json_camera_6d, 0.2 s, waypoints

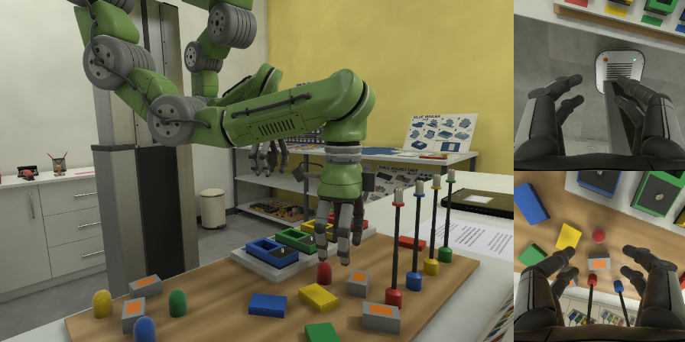R 148 131 526, 2 99 17, 50 -16 85, 68, tips 18 -42 147, 18 42 146, -18 42 147, -18 -42 147. L 38 -3 867, 3 99 17, -64 15 -75, 49, tips 18 33 147, 18 -32 147, -18 -32 147, -18 32 147. Base. Camera 1057, -3 -99 -17
{"right": {"position": [0.148, 0.131, 0.526], "rotation": [-0.865, -0.065, 0.498, 0.502, -0.158, 0.851], "gripper": 0.068, "thumb": [0.018, -0.042, 0.147], "index": [0.018, 0.042, 0.146], "middle": [-0.018, 0.042, 0.147], "ring": [-0.018, -0.042, 0.147]}, "left": {"position": [0.038, -0.003, 0.867], "rotation": [0.768, 0.081, -0.635, -0.639, 0.150, -0.754], "gripper": 0.049, "thumb": [0.018, 0.033, 0.147], "index": [0.018, -0.032, 0.147], "middle": [-0.018, -0.032, 0.147], "ring": [-0.018, 0.032, 0.147]}, "base": [0.000, 0.000, 0.000]}

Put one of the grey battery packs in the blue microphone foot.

{"right": {"position": [0.161, 0.145, 0.519], "rotation": [-0.882, -0.048, 0.469, 0.471, -0.157, 0.868], "gripper": 0.069, "thumb": [0.018, -0.041, 0.147], "index": [0.018, 0.042, 0.147], "middle": [-0.018, 0.042, 0.147], "ring": [-0.018, -0.042, 0.147]}, "left": {"position": [0.037, -0.003, 0.867], "rotation": [0.768, 0.081, -0.635, -0.639, 0.149, -0.755], "gripper": 0.050, "thumb": [0.018, 0.033, 0.147], "index": [0.018, -0.033, 0.147], "middle": [-0.018, -0.033, 0.147], "ring": [-0.018, 0.033, 0.147]}, "base": [0.000, 0.000, 0.000]}
